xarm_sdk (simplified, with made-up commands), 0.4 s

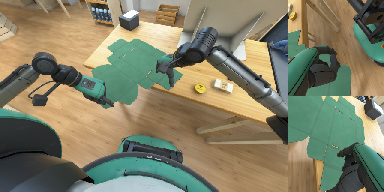R 463 -2 91, -7 -7 -100, 72 69 -10, 66, tips 15 -9 124, 15 101 125, 6 44 74, -10 40 66, -21 39 60. L 305 276 60, -1 22 -98, -8 97 22, 0, tips 32 -78 94, 29 -110 121, 5 -41 64, -10 -38 59, -22 -37 55. Base. Head 12 50. Camera 172 16 458, 43 13 -89, 20 -98 -5
right.set_servo_cartesian([462.6, -2.3, 90.5, -174.4, 0.3, 133.8])
right.set_gripper_position(589)
right.move_thumb(15.2, -9.0, 123.9)
right.move_index(15.3, 101.0, 125.3)
right.move_middle(6.1, 43.9, 74.4)
right.move_ring(-10.1, 40.4, 66.2)
right.move_little(-21.4, 38.6, 59.8)
left.set_servo_cartesian([305.2, 275.6, 59.7, 167.2, 0.7, -175.4])
left.set_gripper_position(0)
left.move_thumb(32.3, -78.2, 94.1)
left.move_index(28.6, -109.9, 121.1)
left.move_middle(5.5, -40.6, 64.3)
left.move_ring(-10.1, -37.7, 58.7)
left.move_little(-21.7, -37.2, 54.9)
base.move(0.0, 0.0, 0.0)
head.move(12.0, 50.0)

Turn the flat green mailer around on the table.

right.set_servo_cartesian([483.0, 96.9, 70.3, -173.3, 0.5, 137.5])
right.set_gripper_position(583)
right.move_thumb(15.3, -8.6, 124.5)
right.move_index(15.3, 101.0, 125.0)
right.move_middle(6.2, 43.7, 74.9)
right.move_ring(-10.1, 40.6, 66.1)
right.move_little(-21.5, 38.7, 59.5)
left.set_servo_cartesian([304.7, 275.3, 59.2, 167.1, 0.5, -175.3])
left.move_thumb(32.3, -78.2, 94.2)
left.move_index(28.6, -109.8, 121.2)
left.move_middle(5.5, -40.6, 64.2)
left.move_ring(-10.4, -37.7, 58.6)
left.move_little(-21.3, -37.2, 54.8)
